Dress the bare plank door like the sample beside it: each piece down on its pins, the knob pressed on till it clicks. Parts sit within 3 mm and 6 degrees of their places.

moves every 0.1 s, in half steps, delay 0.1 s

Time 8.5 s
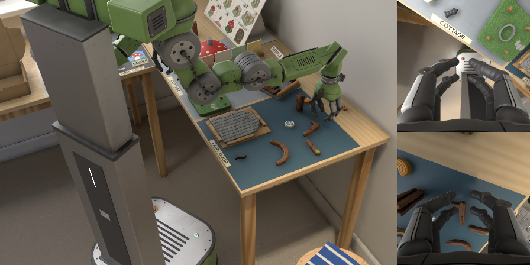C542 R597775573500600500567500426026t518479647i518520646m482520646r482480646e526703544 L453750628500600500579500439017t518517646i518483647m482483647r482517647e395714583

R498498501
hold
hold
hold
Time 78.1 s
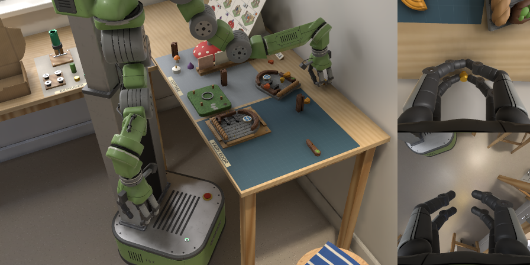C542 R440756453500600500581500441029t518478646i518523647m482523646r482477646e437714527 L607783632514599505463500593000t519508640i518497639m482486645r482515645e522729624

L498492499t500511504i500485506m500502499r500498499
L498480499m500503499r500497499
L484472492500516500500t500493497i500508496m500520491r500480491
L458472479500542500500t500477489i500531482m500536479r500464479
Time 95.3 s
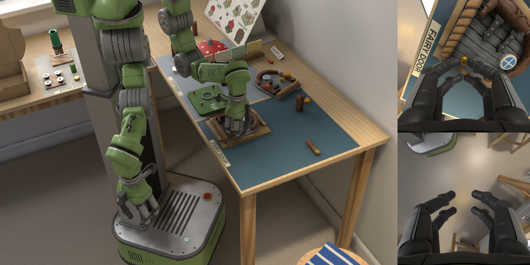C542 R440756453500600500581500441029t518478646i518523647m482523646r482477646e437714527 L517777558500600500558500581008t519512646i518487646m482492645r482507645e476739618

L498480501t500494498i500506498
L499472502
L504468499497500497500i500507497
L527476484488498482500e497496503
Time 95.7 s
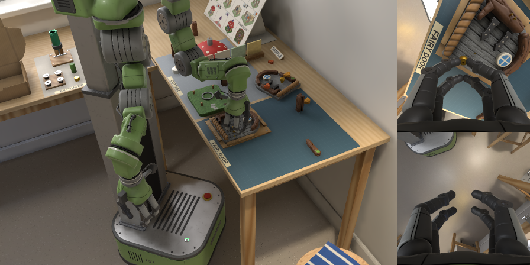C542 R440756453500600500581500441029t518478646i518523647m482523646r482477646e437714527 L517772558500600500558500581008t519511646i518487646m482492645r482505645e476738618

L554490469478496465500
L573500457469496453500
L586504448462494447500
L591508443459494442500
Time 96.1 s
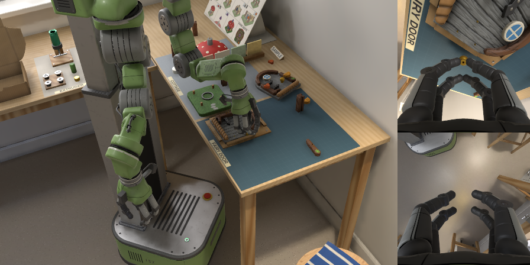C542 R440756453500600500581500441029t518478646i518523647m482523646r482477646e437714527 L532771549531593481555499583008t519511646i518487646m482492645r482505645e474742621

L589512443460494440500
L589514445460494440500
L586516446462496440500
L569518456470498451500
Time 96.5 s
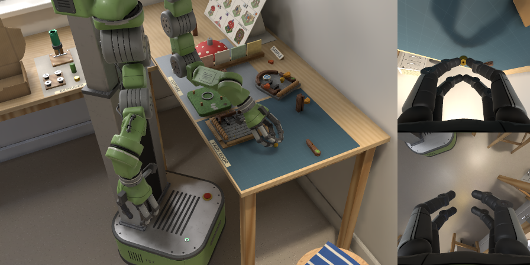C542 R440756453500600500581500441029t518478646i518523647m482523646r482477646e437714527 L553773536567564461551499586008t519511646i518487646m482492645r482505645e471744625

L548520467477500463500
L525522482487500480500
L505522495
L499518502
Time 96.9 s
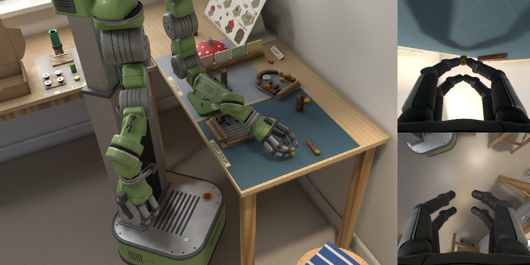C542 R440756453500600500581500441029t518478646i518523647m482523646r482477646e437714527 L560777531576548456550500586008t519511646i518487646m482492645r482505645e472745624

L499510502
L499504502
hold
hold
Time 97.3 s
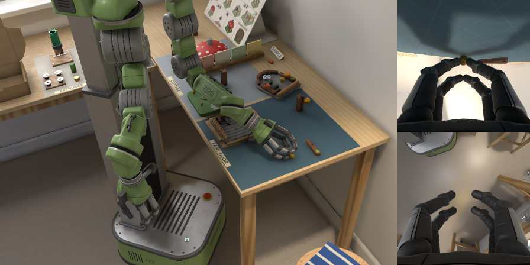C542 R440756453500600500581500441029t518478646i518523647m482523646r482477646e437714527 L560779531576547456550500586008t519511646i518487646m482492645r482505645e472745624

hold
Lt500498499i500504499m500502499r500499499
Lt500501500i500501500m500501500r500499500
Li500499500m500499500r500501500
Lt500501500i500498500m500498500r500502500
Lt500502500i500497500m500497500r500503500
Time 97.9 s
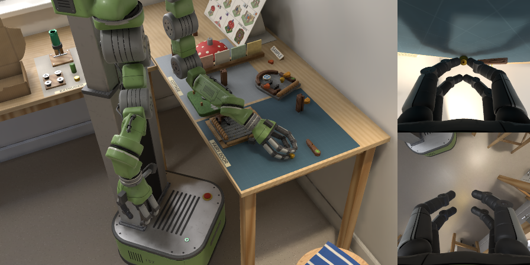C542 R440756453500600500581500441029t518478646i518523647m482523646r482477646e437714527 L560779531576547456550500586010t519512647i518486646m482491645r482506645e472745625

Lt500503500i500497500m500497500r500503500
Lt500508500i500491500m500490501r500512501
Lt500508500i500493500m500490501r500513501
Li500496500m500491501
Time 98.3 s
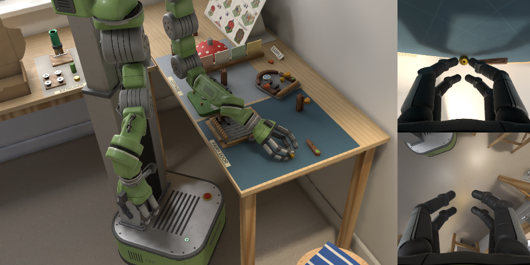C542 R440756453500600500581500441029t518478646i518523647m482523646r482477646e437714527 L560779531576547456550500586024t519519647i518479646m482483646r482515646e472745625

hold
hold
Lr500501500
Lr500501500
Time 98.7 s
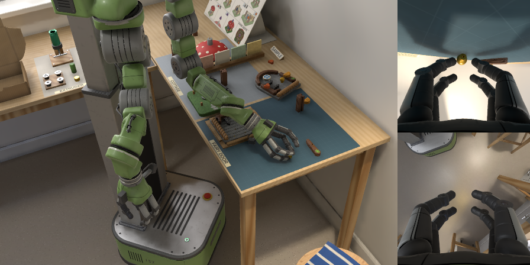C542 R440756453500600500581500441029t518478646i518523647m482523646r482477646e437714527 L560779531576547456550500586027t519522647i518478646m482479646r482521646e472745625

hold
L502496501503500505500m500499500
L504490499509500515500
L509484498519498532500
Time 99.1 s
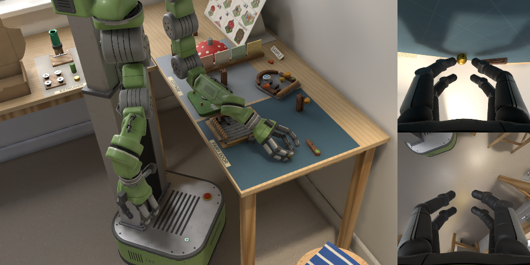C542 R440756453500600500581500441029t518478646i518523647m482523646r482477646e437714527 L560779531574552457550500586027t519522647i518478646m482478646r482522646e473745623

L514484495531498554500
L515486490541500571500
L516494488545502580500
L515496490544500578500
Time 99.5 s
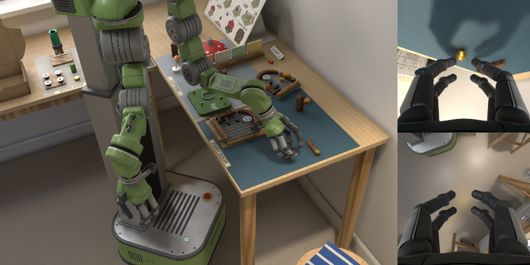C542 R440756453500600500581500441029t518478646i518523647m482523646r482477646e437714527 L562778530547584474550499587027t519522647i518478646m482478646r482522646e483743609

L513496491538500568500
L507498496529500553500
L502498499520500534500
L499498502510500517500
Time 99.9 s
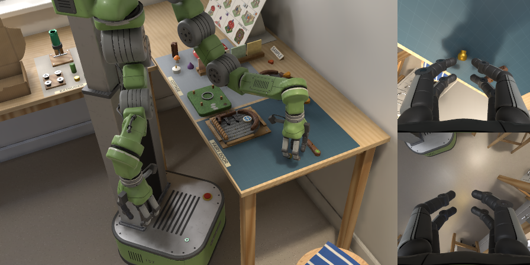C542 R440756453500600500581500441029t518478646i518523647m482523646r482477646e437714527 L564779529503600498551500586027t519522647i518478646m482478646r482522646e509727585

hold
hold
hold
hold
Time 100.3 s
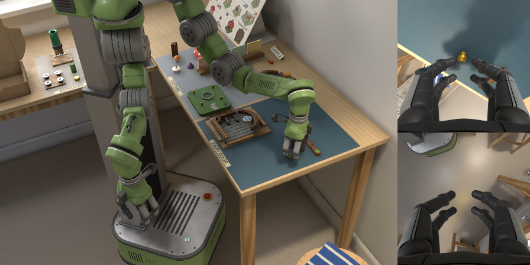C542 R440756453500600500581500441029t518478646i518523647m482523646r482477646e437714527 L563778529500600500551500586027t519522647i518478646m482478646r482522646e510726584

L497504497500512500500
L492510492500524500500
L493516494500526500500
L498518499500520500500
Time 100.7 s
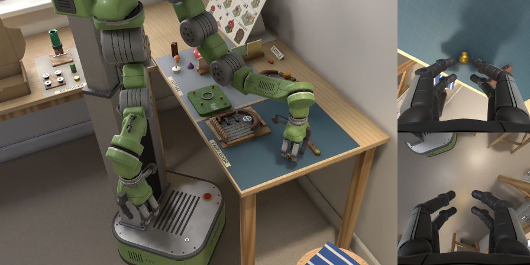C542 R440756453500600500581500441029t518478646i518523647m482523646r482477646e437714527 L563781528500600500562500579027t519522647i518478646m482478646r482522646e510725583

L499518502
L499514502
L499508504
L497502503
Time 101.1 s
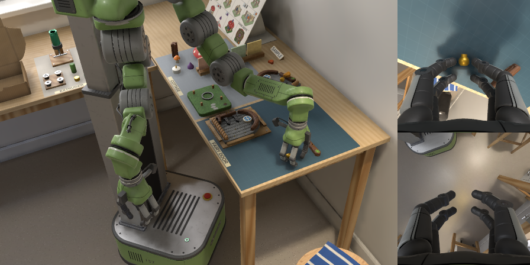C542 R440756453500600500581500441029t518478646i518523647m482523646r482477646e437714527 L563784528500600500565500576027t519522647i518478646m482478646r482522646e510726583

hold
hold
Lt500497500i500502500m500502500r500498500
Lt500495500i500504500m500504500r500496500
Lt500495500i500504500
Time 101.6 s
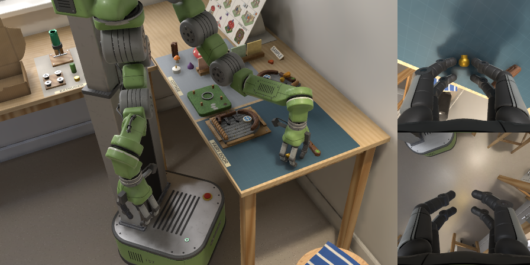C542 R440756453500600500581500441029t518478646i518523647m482523646r482477646e437714527 L562784528500600500565500576025t519520647i518479646m482479646r482521646e509726584

Lt500495500i500504500m500504500r500496500
Li500504500m500504500r500496500
Li500504500m500504500r500496500
L499500502t500497499i500504499m500502499r500497499
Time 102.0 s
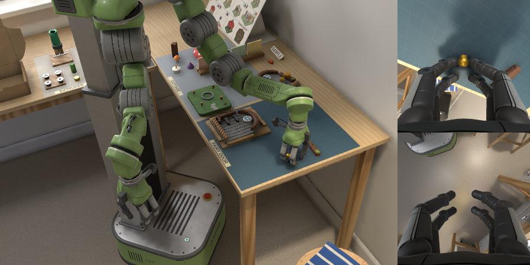C542 R440756453500600500581500441029t518478646i518523647m482523646r482477646e437714527 L562784528500600500565500576017t519516647i518482647m482483646r482516646e509726584

Lt500495498i500507497m500505498r500495498
L499498502498502499500
L499492502495502495500t500493498i500508498m500505499r500495499
L497484503491498487500r500497499
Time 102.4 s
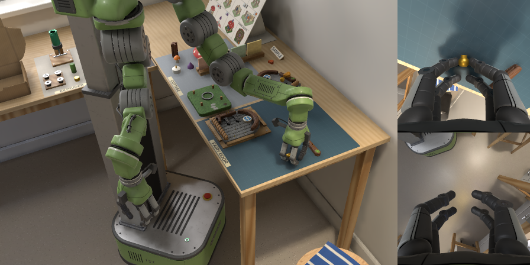C542 R440756453500600500581500441029t518478646i518523647m482523646r482477646e437714527 L563784528501600499566500576015t519515647i518484646m482488644r482511645e509727584

L494480507478494472500
L491480510466488456500
L488484513456486445500
L488486513454484438500
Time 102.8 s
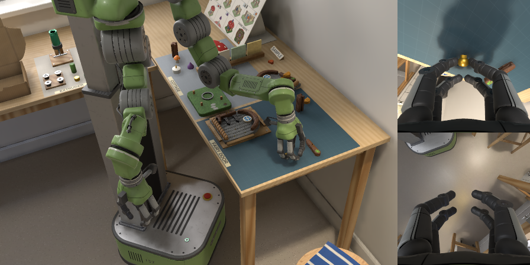C542 R440756453500600500581500441029t518478646i518523647m482523646r482477646e437714527 L562780529531593479560499580015t519514647i518483647m482490644r482509644e493738599

L487490511455484436500t500495498i500508497m500499500r500501500
L487494509459488437500i500507497
L488500507463492445500t500496498
L488504505470496455500t500495498i500508497
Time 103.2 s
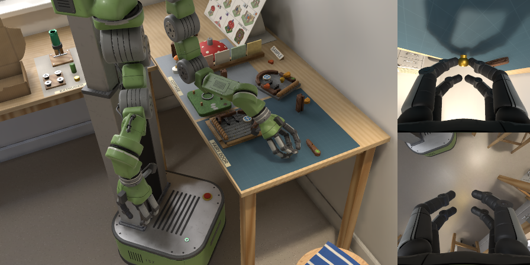C542 R440756453500600500581500441029t518478646i518523647m482523646r482477646e437714527 L561777530568562460551499586015t519515647i518483646m482490644r482510644e475745619

L491508504481498470500
L493508502490500483500t500494498m500501500r500499500
L496508501
L498506501
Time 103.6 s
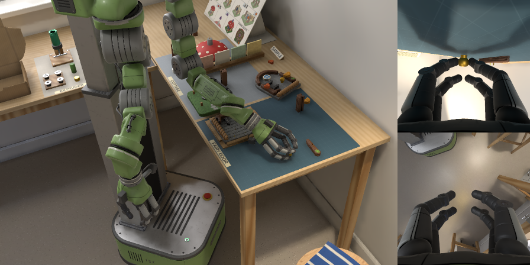C542 R440756453500600500581500441029t518478646i518523647m482523646r482477646e437714527 L560779530576547456550500586015t519515647i518483646m482490644r482510644e472745624

L498504501
L497504503
hold
hold
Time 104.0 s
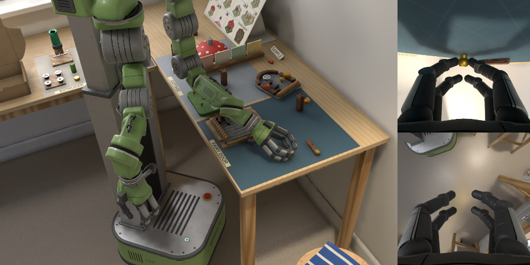C542 R440756453500600500581500441029t518478646i518523647m482523646r482477646e437714527 L559780530576547456550500586015t519515647i518483646m482490644r482509644e472745624

L499498502
hold
Lt500496499i500506498
Lt500499500i500502500
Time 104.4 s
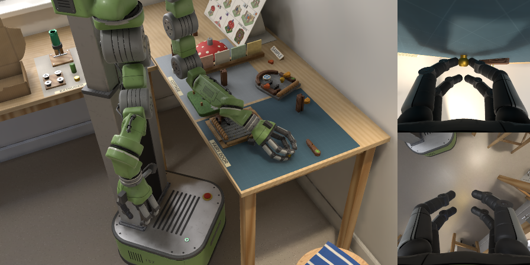C542 R440756453500600500581500441029t518478646i518523647m482523646r482477646e437714527 L559779531576547456550500586015t519515647i518483646m482491644r482509644e472745624

Lt500501500i500499500m500499500r500501500
Lm500498500r500502500
Lt500502499i500498499m500497500r500503500
Lt500502499i500497499m500497500r500503500
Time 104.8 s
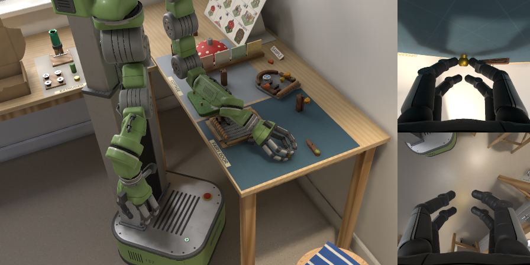C542 R440756453500600500581500441029t518478646i518523647m482523646r482477646e437714527 L559779531576547456550500586018t519516647i518482647m482489644r482510644e472745624

Lt500506500i500494500m500493501r500506501
Lt500505500i500496500m500492501r500508501
Li500498501m500492502r500508502
Lr500506502
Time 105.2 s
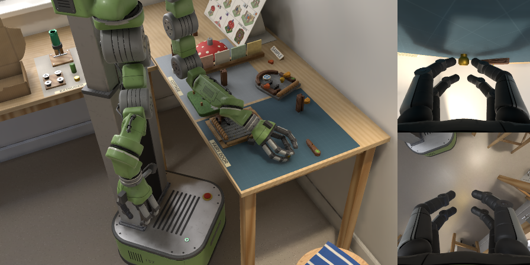C542 R440756453500600500581500441029t518478646i518523647m482523646r482477646e437714527 L559779530576547456550500586028t519522646i518477646m482482645r482518645e472745624

Lm500497501
Lr500502501
L499498502m500499500
L502492501504500507500
L504484499511500520500
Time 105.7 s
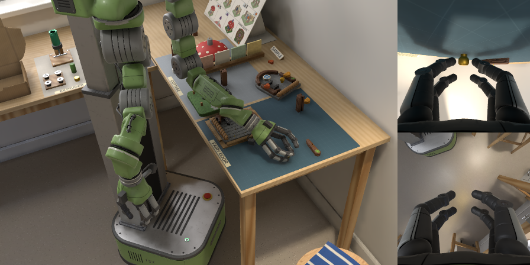C542 R440756453500600500581500441029t518478646i518523647m482523646r482477646e437714527 L559779531576548456550500586029t519522646i518478647m482479646r482521647e472745624

L511476497524502542500
L514478493538508562500
L513480489547514572500
L512486487551516575500
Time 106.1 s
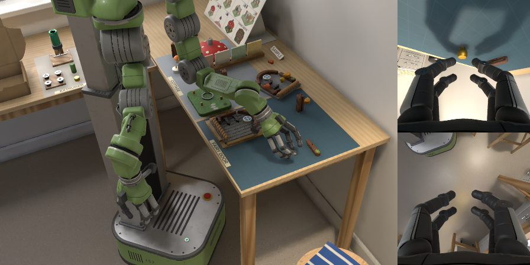C542 R440756453500600500581500441029t518478646i518523647m482523646r482477646e437714527 L561776530553578467554499584029t519522646i518478647m482478646r482521647e479744613

L511490488548512570500
L508492492542510561500
L505494495532506544500
L502496501518502525500
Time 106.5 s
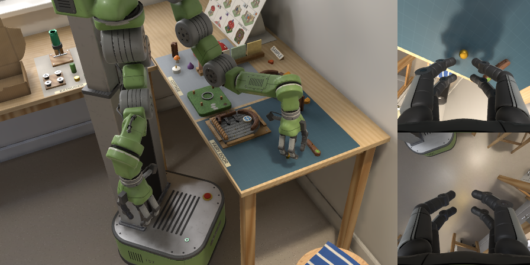C542 R440756452500600500581500441029t518478646i518523647m482523646r482477646e437714527 L562776528505600496562500579029t519522646i518478647m482478646r482521647e507727586

L499498504509500513500
hold
L499498502
hold
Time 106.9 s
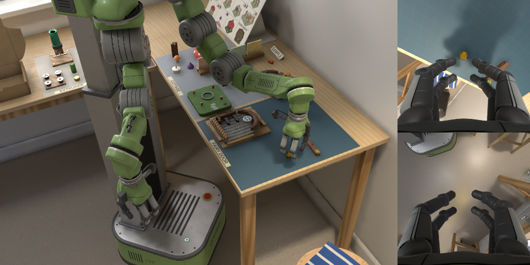C542 R440756453500600500581500441029t518478646i518523647m482523646r482477646e437714527 L562775528500600500562500579029t519522646i518478647m482478646r482521647e510724583

L499502502
L497518503
L493536504
L493534504
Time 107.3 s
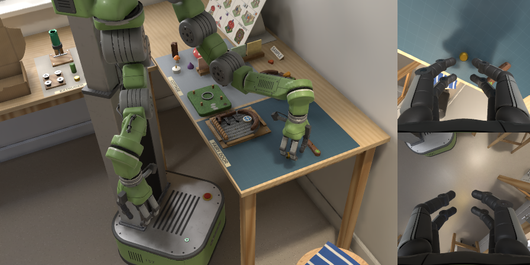C542 R440756453500600500581500441029t518478646i518523647m482523646r482477646e437714527 L562780528499600500562500579029t519522646i518478647m482478646r482521647e509726584

L497522503
L499510502
hold
hold
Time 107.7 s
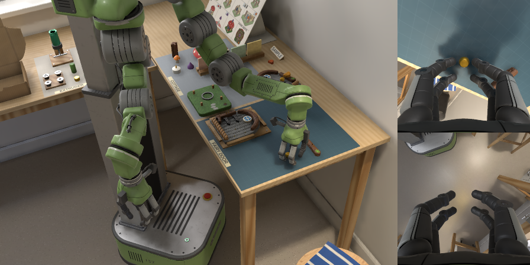C542 R440756453500600500581500441029t518478646i518523647m482523646r482477646e437714527 L561783528500600500562500579029t519522646i518478647m482478646r482521647e509726584

hold
hold
hold
L499498504
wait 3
Lt500496500i500506500m500505500r500495500
hold
Lt500496500i500506500r500495500
